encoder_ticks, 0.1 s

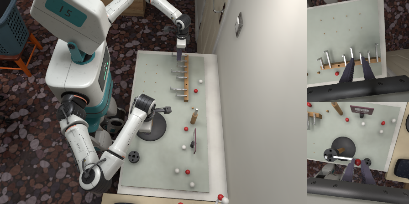R joints 111 60 -90 123 -70 97 -114, 355 -227 244, 0 5 -100, -2 -100 -5, 23. L joints 117 47 -123 91 -72 77 37, 502 292 157, 0 0 -100, 1 100 0, 26. Torso joints 379. Base. Camera 413 -648 1235, -4 50 -87, 100 6 0
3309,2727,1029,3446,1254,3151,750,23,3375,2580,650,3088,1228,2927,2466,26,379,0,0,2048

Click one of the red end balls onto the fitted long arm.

3322,2692,1033,3436,1259,3181,774,0,3376,2579,651,3088,1228,2928,2467,26,379,0,0,2048
